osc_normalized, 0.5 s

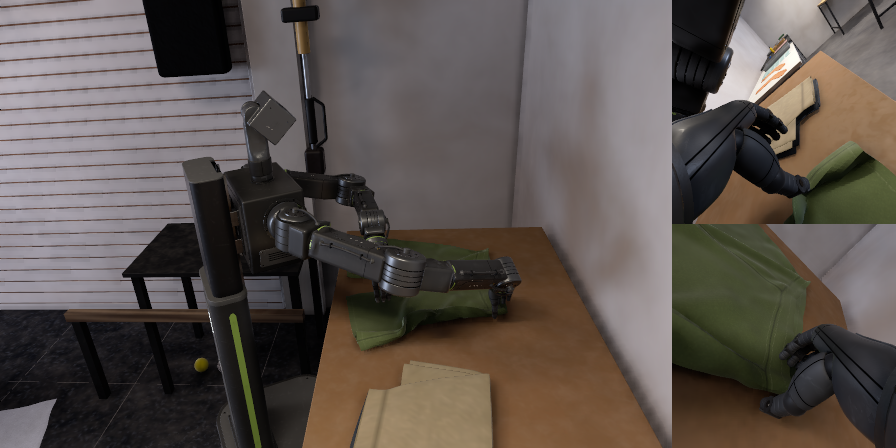R 571 -380 21, 2 3 -100, 61 79 4, 50, tips 13 8 105, 18 71 106, 3 71 105, -10 71 103, -23 73 92. L 248 -312 129, -8 -28 -96, 28 91 -29, 58, tips 12 -4 104, 17 -75 105, 3 -74 105, -11 -75 102, -23 -74 92. Base. Camera -218 -1356 888, 30 85 -43, 93 -37 -8

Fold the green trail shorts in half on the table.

[0.000, 0.000, 0.000, 0.000, 0.000, 0.000, -0.26, 0.000, 0.000, 0.000, 0.000, 0.000, 0.000, 0.000, 0.000, 0.000, 0.000, 0.000, 0.000, 0.000, 0.000, 0.000, -0.040, 0.123, 0.014, 0.082, -0.020, -0.034, -0.48, 0.000, 0.000, 0.000, 0.000, 0.000, 0.000, 0.000, 0.000, 0.000, 0.000, 0.000, 0.000, 0.000, 0.000, 0.000, 0.000, 0.000, 0.000]
